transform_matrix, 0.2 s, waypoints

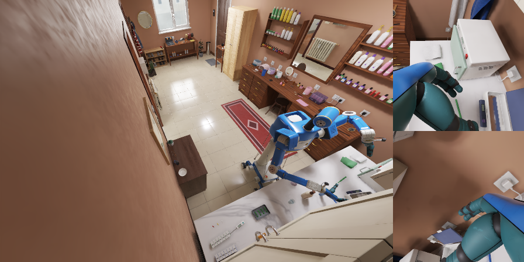R 602 -30 347, -2 100 -1, 95 2 -31, 96, tips 15 -12 123, 21 106 124, 4 106 125. L 405 414 417, 74 -23 -63, 18 -84 52, 57, tips 15 -11 124, 21 -82 125, 4 -84 125. Base. Camera 633 -1182 1570, -63 10 -77, 22 97 -6
right matrix: 0.314 0.949 -0.025 0.602 0.020 0.019 1.000 -0.030 0.949 -0.314 -0.013 0.347; gripper: 0.096; thumb: 0.015 -0.012 0.123; index: 0.021 0.106 0.124; middle: 0.004 0.106 0.125
left matrix: 0.645 0.178 0.743 0.405 0.496 -0.837 -0.231 0.414 0.581 0.518 -0.628 0.417; gripper: 0.057; thumb: 0.015 -0.011 0.124; index: 0.021 -0.082 0.125; middle: 0.004 -0.084 0.125
base: 0.000 0.000 0.000

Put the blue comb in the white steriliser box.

right matrix: 0.314 0.949 -0.024 0.602 0.018 0.020 1.000 -0.030 0.949 -0.314 -0.011 0.347
left matrix: 0.618 0.092 0.781 0.426 0.712 -0.487 -0.506 0.405 0.334 0.868 -0.366 0.385; gripper: 0.045; thumb: 0.015 -0.021 0.124; index: 0.021 -0.075 0.124; middle: 0.004 -0.078 0.124
